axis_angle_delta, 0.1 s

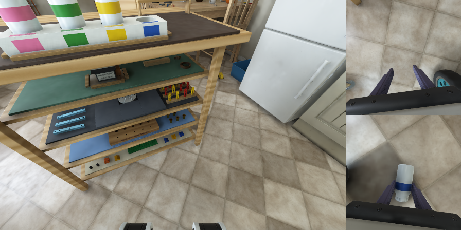R 40 -394 28, 18 8 -98, 44 -90 1, 53. L 78 392 164, -1 1 -100, 0 -100 -1, 69. Base. Head 0 46. Camera 151 0 992, 70 0 -72, 0 -100 0

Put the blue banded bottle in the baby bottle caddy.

right position: -0.1 0.1 0.2; gripper: 4.0
left position: 0.0 0.0 0.0
base: 0.0 0.0 0.0
